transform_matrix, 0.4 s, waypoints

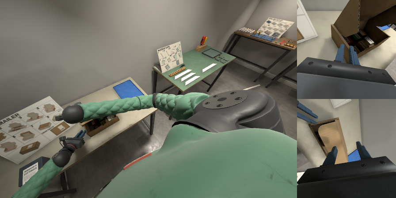R 638 89 287, 65 -1 -76, 76 0 65, 60. L 634 193 92, 71 -57 -41, -63 -78 0, 16. Base. Camera 120 -40 845, 49 -38 -79, -60 -80 1
right matrix: 0.008 0.759 0.651 0.638 1.000 -0.001 -0.011 0.089 -0.008 0.652 -0.759 0.287; gripper: 0.060
left matrix: 0.323 -0.626 0.710 0.634 -0.254 -0.780 -0.572 0.193 0.912 0.004 -0.411 0.092; gripper: 0.016
base: 0.000 0.000 0.000

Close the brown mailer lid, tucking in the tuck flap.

right matrix: 0.011 0.759 0.652 0.658 1.000 -0.006 -0.009 0.089 -0.003 0.652 -0.759 0.274; gripper: 0.059
left matrix: 0.331 -0.621 0.710 0.634 -0.262 -0.783 -0.563 0.193 0.907 0.000 -0.422 0.085
